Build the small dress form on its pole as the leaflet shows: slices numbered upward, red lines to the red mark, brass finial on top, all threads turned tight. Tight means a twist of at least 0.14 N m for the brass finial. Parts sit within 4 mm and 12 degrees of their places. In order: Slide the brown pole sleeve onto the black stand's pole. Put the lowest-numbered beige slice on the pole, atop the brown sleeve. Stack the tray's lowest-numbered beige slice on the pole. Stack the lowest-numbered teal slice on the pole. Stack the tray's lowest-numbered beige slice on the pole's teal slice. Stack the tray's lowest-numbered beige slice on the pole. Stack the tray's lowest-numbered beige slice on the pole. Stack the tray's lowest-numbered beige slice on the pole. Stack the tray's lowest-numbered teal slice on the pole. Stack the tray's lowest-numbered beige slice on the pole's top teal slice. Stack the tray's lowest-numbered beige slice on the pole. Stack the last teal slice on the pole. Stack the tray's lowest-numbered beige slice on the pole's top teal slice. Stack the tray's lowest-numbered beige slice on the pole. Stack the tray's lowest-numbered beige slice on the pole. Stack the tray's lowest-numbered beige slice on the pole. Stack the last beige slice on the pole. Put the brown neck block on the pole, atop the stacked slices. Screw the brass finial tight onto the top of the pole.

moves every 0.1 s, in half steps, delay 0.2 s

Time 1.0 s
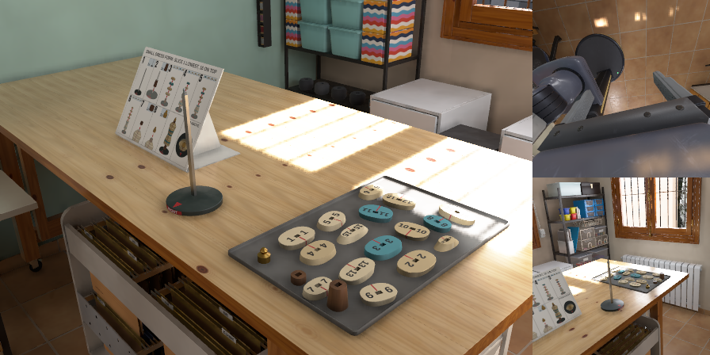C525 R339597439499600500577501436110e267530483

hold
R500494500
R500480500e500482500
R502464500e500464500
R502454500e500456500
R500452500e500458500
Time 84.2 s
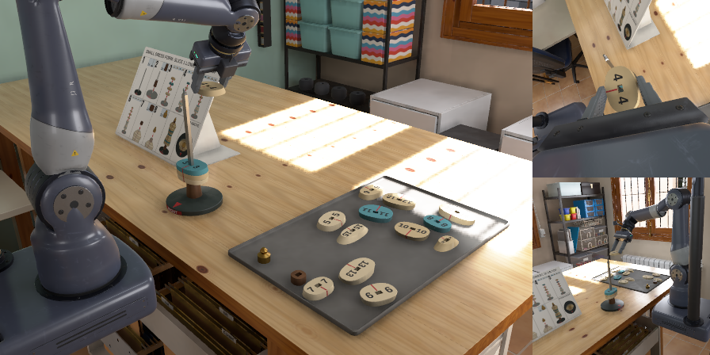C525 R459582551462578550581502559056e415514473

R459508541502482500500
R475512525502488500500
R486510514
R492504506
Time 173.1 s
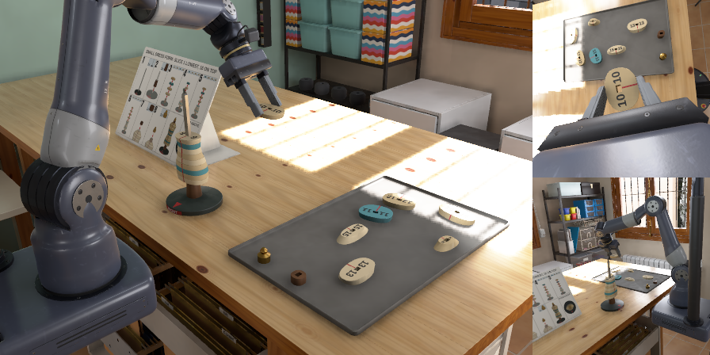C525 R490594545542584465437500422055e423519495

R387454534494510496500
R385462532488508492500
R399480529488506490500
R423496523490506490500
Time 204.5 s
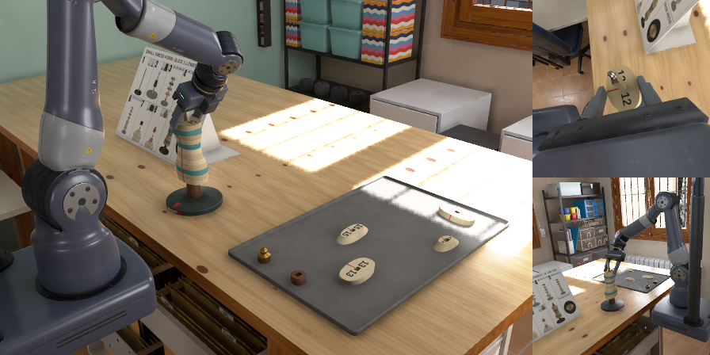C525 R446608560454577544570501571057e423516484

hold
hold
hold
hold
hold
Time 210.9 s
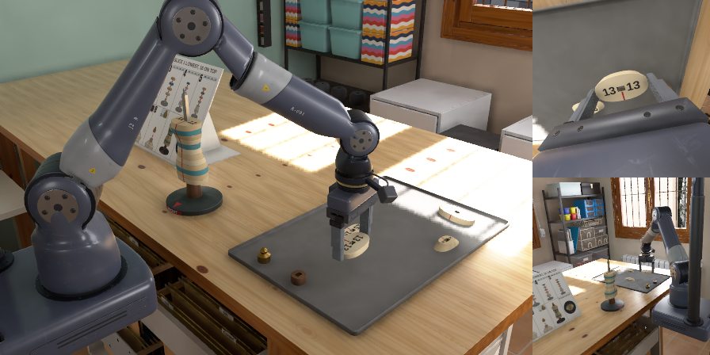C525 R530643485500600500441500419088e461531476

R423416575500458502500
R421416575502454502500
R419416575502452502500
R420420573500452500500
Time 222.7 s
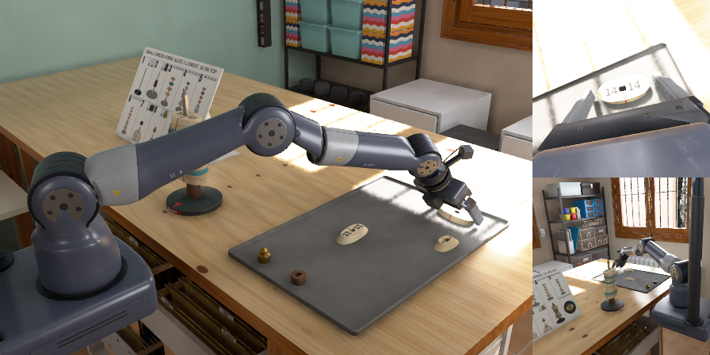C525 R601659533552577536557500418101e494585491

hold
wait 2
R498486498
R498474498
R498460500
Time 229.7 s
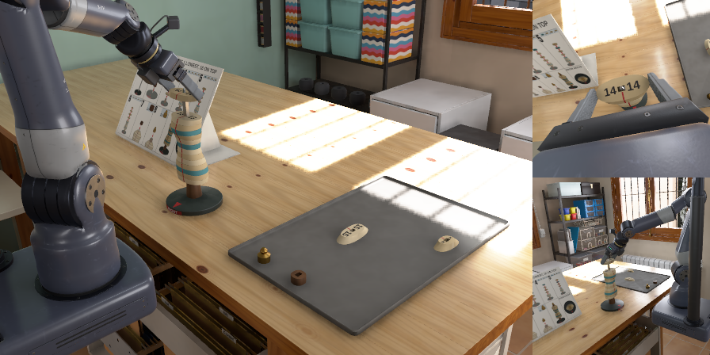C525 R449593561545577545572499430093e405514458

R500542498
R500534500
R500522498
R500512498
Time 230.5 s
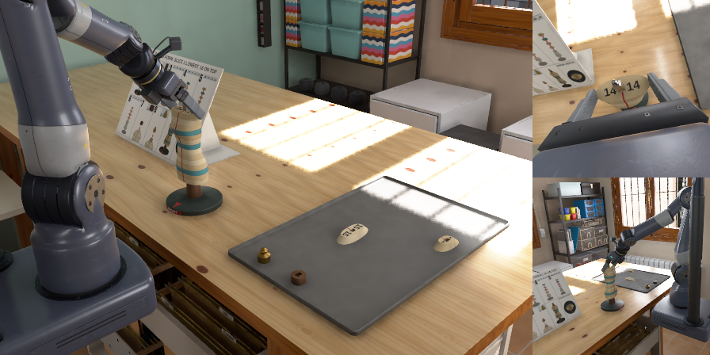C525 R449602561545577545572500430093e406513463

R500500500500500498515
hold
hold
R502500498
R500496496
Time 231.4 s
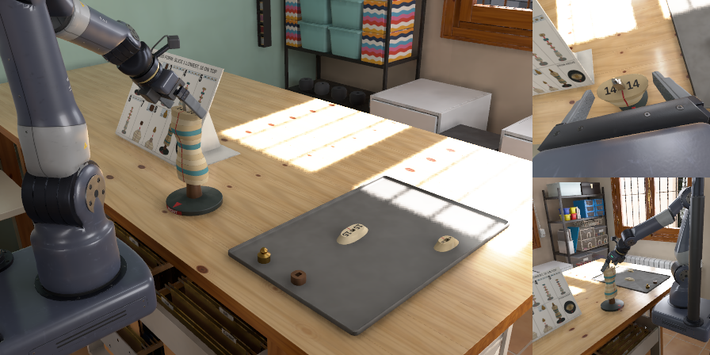C525 R448600559545577545572499430108e406514460

R500484436488500514500
R521494423481500519460
R539504419477502521460
R554516426475502523460
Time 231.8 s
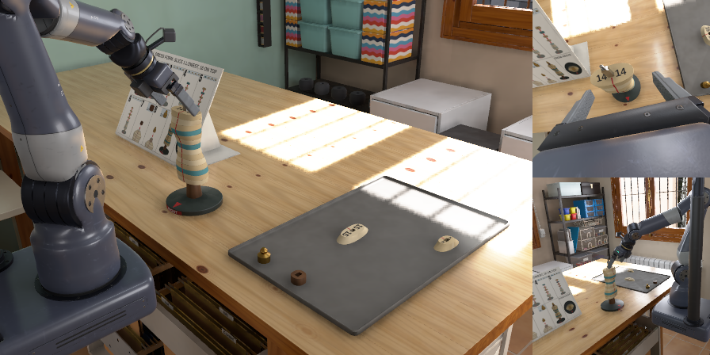C525 R447597547538584539572500430108e401515449

R566526436475500525460
R582534445473502525463
R596544451471502527500
R605552462473502525500
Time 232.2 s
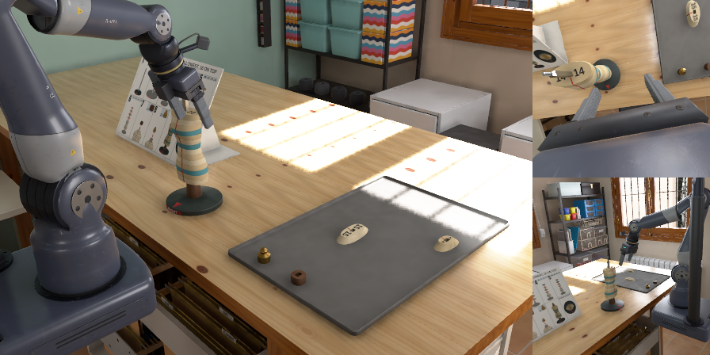C525 R461601532522595522571500430072e399514458

R613556472475502523500
R613558480479502517500
R613560484484504513500
R611560486490504510500
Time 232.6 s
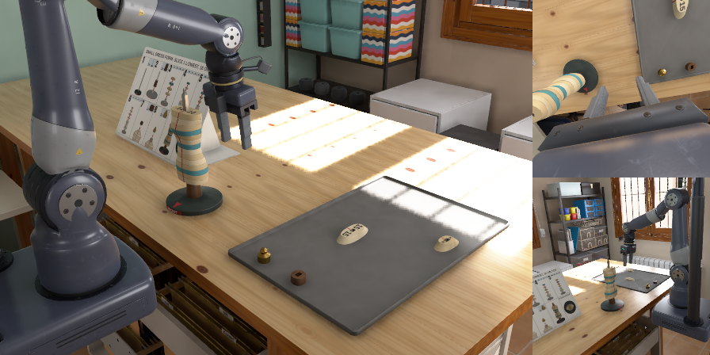C525 R487615526503600504570501429053e421515478

R613562486494502504500
R613564484
R613564482498502498500
R611566478
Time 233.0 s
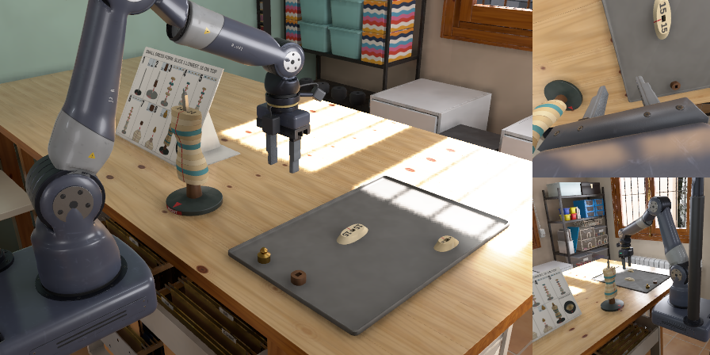C525 R508626523499600500569501428053e445524488

R609568472
R595564469
R573556472
R549546480
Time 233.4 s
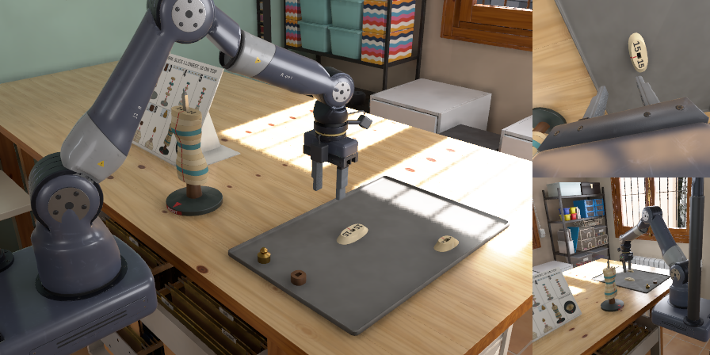C525 R531641518498600500569501427053e465537491

R531536485
R514522490
R506512496
R500506498
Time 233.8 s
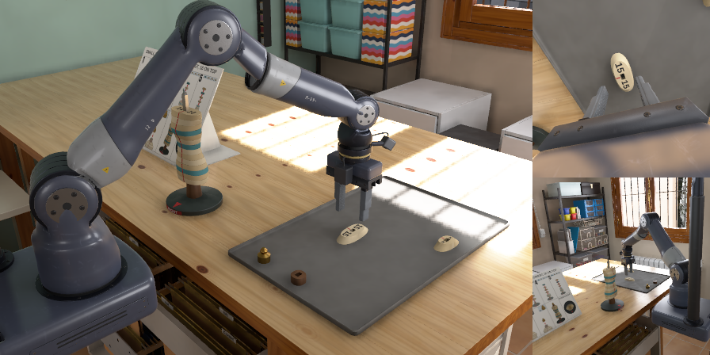C525 R539649515499600500569500427053e472544491

hold
hold
hold
hold
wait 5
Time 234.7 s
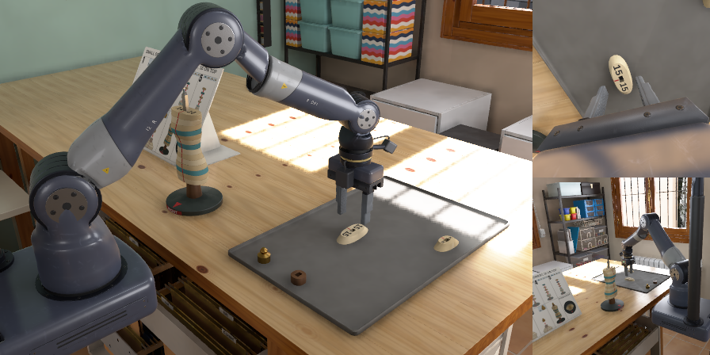C525 R539650515499600500569500427053e472544491

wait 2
R496516498
R496534498
R498540500500498500500
R500536500
R500526498
R498516498500500500482
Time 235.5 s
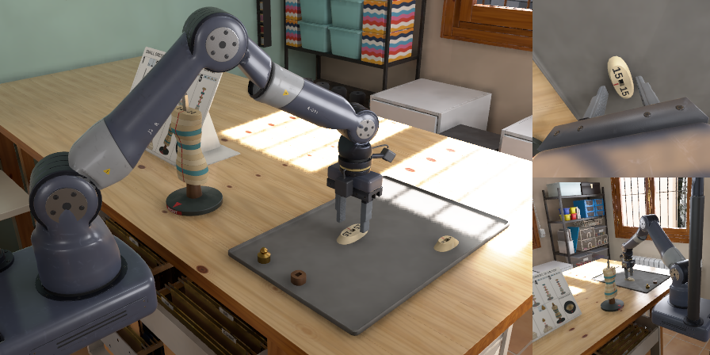C525 R538658515499600499569500428053e475548492

hold
R498500500
hold
hold
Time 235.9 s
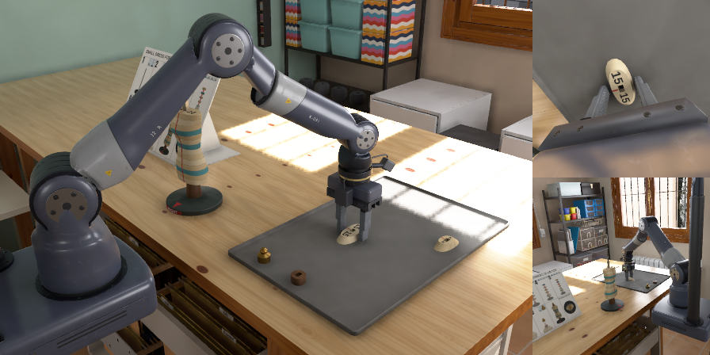C525 R538660515499600499569500428040e476549492

hold
hold
R498486498
R498474498
R498462498
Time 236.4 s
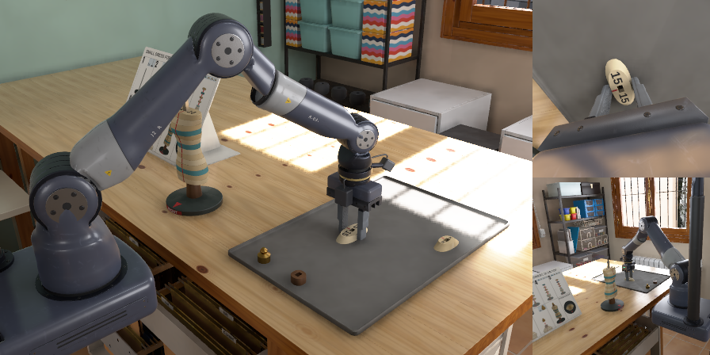C525 R538659515499600499569500428039e475549492

R494452502
R474442511500490500500
R447436524500480500500
R425424536500468500500
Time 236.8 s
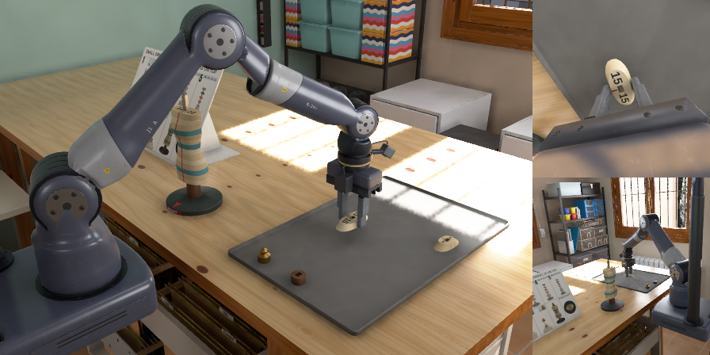C525 R536649516499600499571500430039e470543491

R411416543500460500500
R406414545500454502500
R406414547500450502500
R406414547500446502500
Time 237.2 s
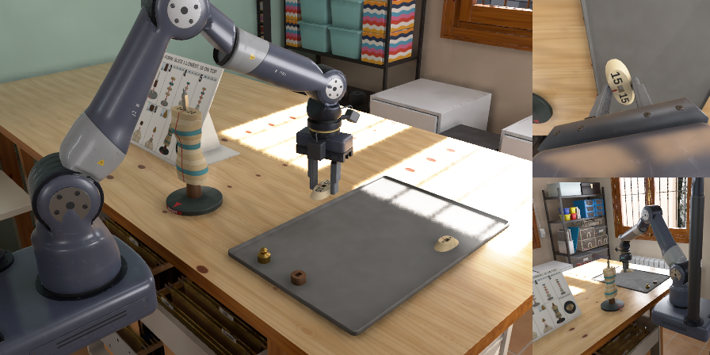C525 R519632525500600499588500453039e454530491

R408412547500444502500
R410412547500444502500
R410412549500442502500
R410412549500442502500
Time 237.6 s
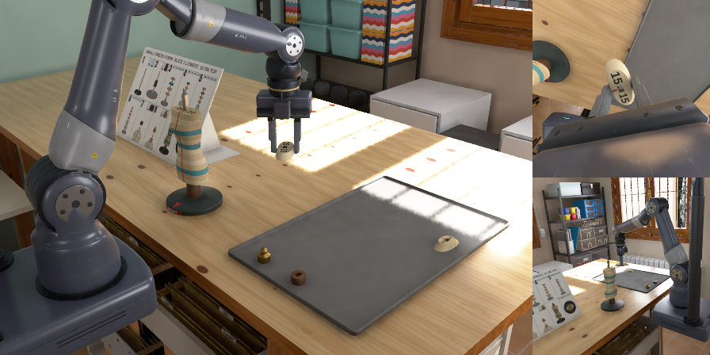C525 R499613535500600499600500493039e436521489

R412412549500444502500
R410412549500444500500
R406418549502446500500
R398432551500450502500
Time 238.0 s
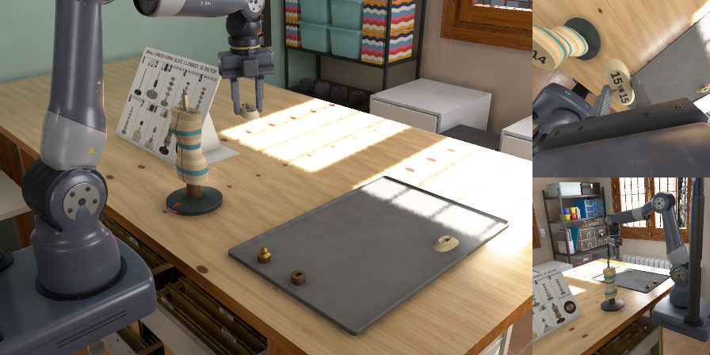C525 R479593546500600499594500535039e423516485

R392450548500454502500
R405478541500464502500
R421500529500474502500
R443510520500482502500
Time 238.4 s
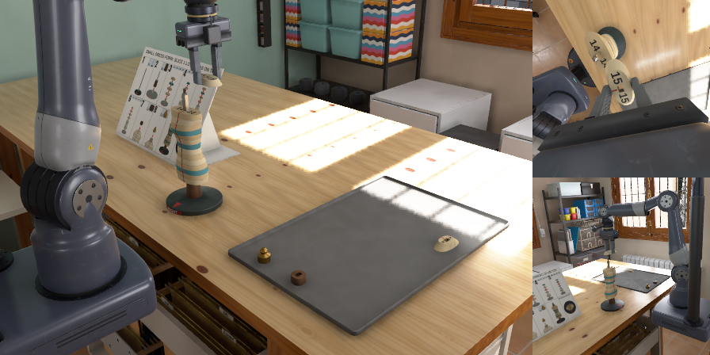C525 R458583556500600499577500564039e416515483

R466512511502490502500
R482510505
R490506504500498500500
hold
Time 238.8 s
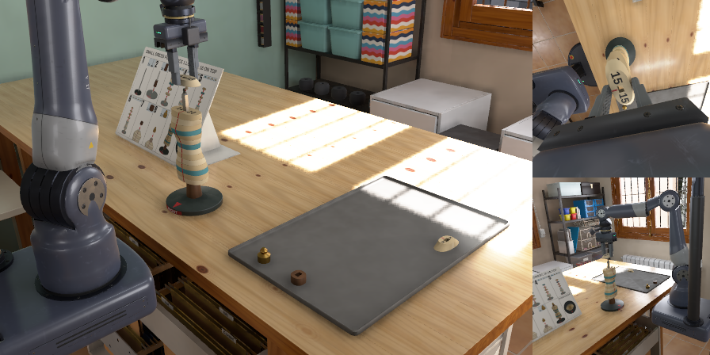C525 R448585560500600499571501571039e414515483

hold
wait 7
R502500496
hold
hold
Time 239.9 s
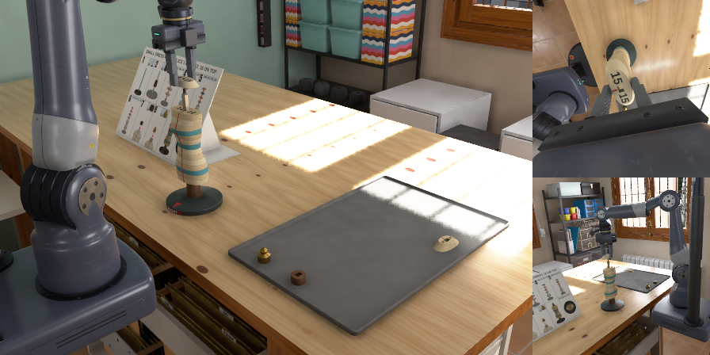C525 R448585560500600499570501571039e414515483

hold
R500500498
R500504498
R500508498
R500510498
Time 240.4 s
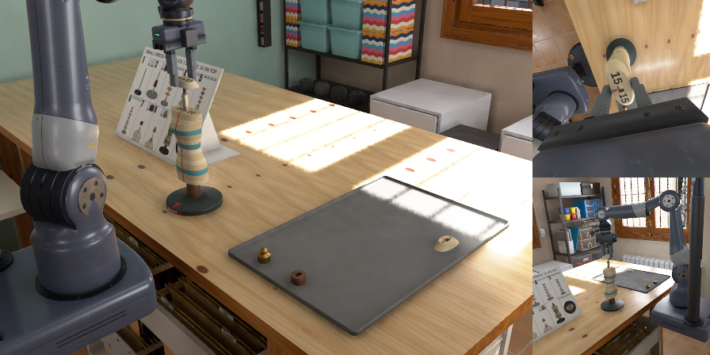C525 R448586560500600499570501571039e414515483

R502510498
R502510498
R500510498
R500510498
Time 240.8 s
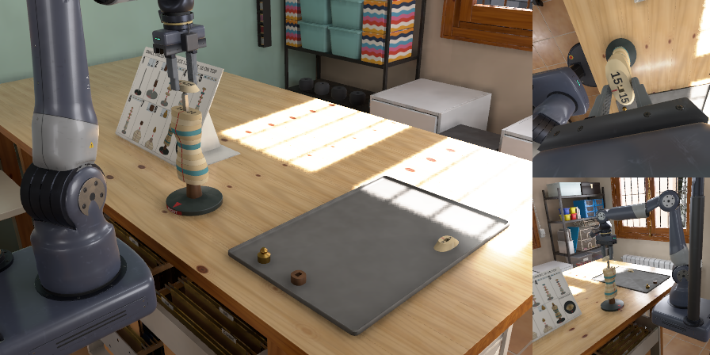C525 R448588560500600499570501571039e414515484

R500510498
R500510498
R500510498
R500512498
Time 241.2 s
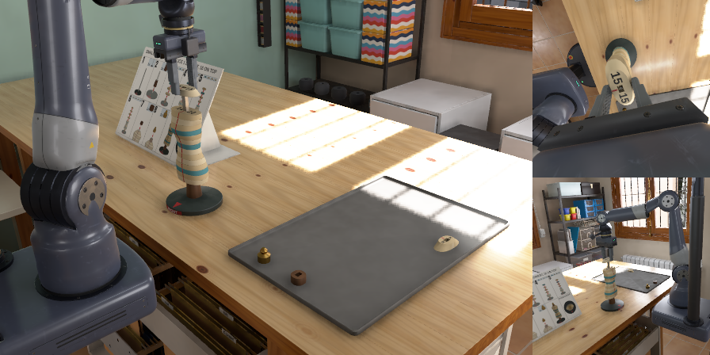C525 R448591560500600499570501571039e415515484

R500510498
R500510498
R500510498
R500510498
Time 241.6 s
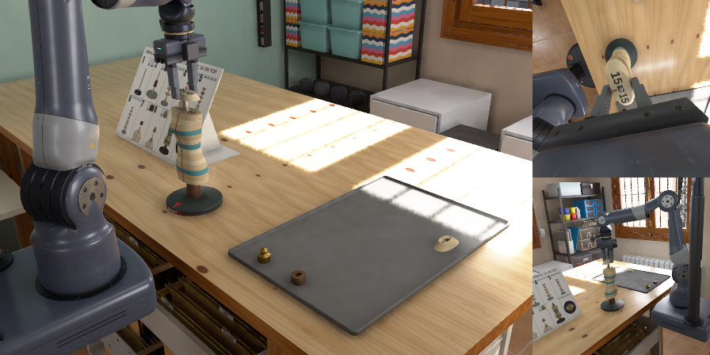C525 R448594560500600499570501571039e415515485

R500510498
R502510498
R502510498
R500510498
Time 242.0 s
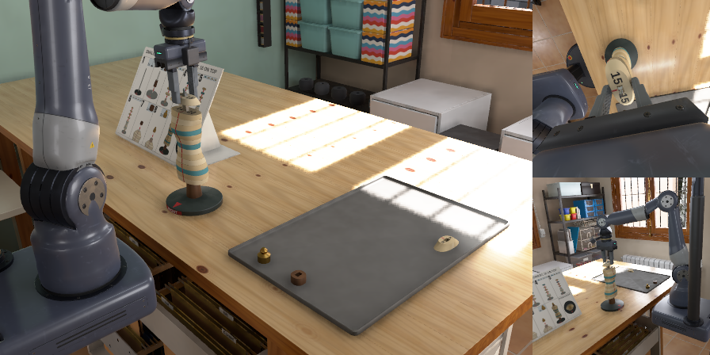C525 R448596560500600499570501571039e415515485

R500510498
R500510498
R500510498
R500510498
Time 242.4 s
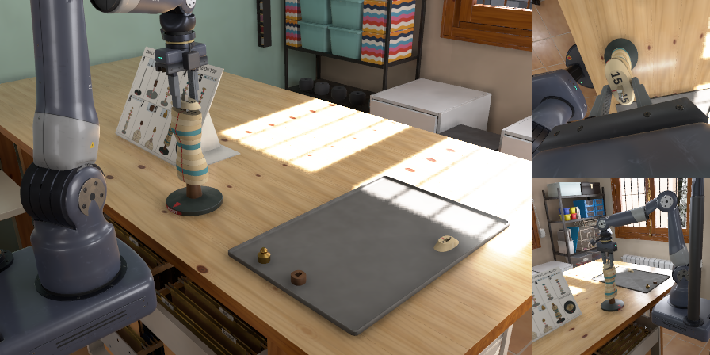C525 R448598560500600499570501571039e415515486

R500510498
R500506498
hold
hold
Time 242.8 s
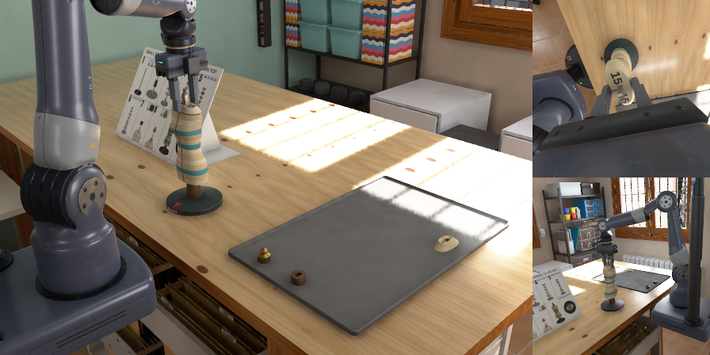C525 R448601560500600499570501571039e416516486

R500500498500500500515
hold
hold
hold
R502496496
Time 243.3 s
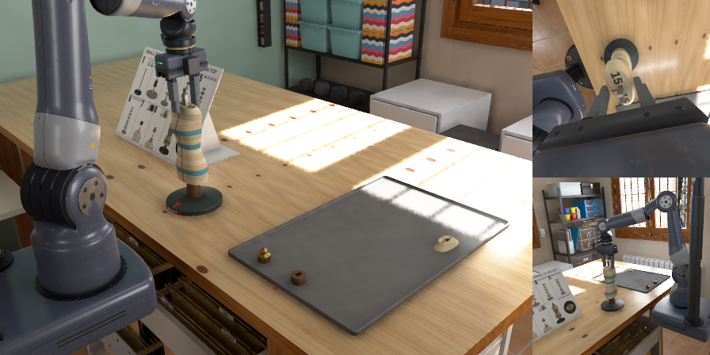C525 R448601560500600499570501571054e416516486

R502488496
R500476498
R500462500
R502450498
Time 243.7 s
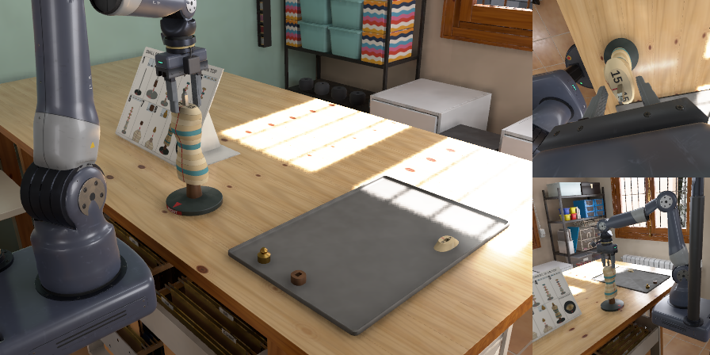C525 R448599560500600499570501571054e415515486

R513438484500504500500
R529434471500510500492
R564458450500518500500
R596494433500526500500
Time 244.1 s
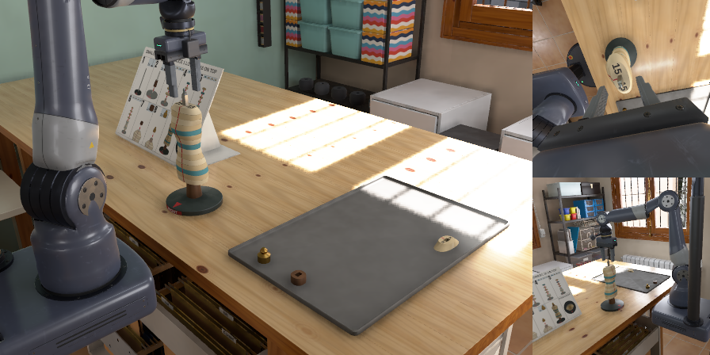C525 R450587558500600499572501570053e414515482

R612518430500532500500
R614532438500536500500
R616540444500538500500
R620544446500540500500
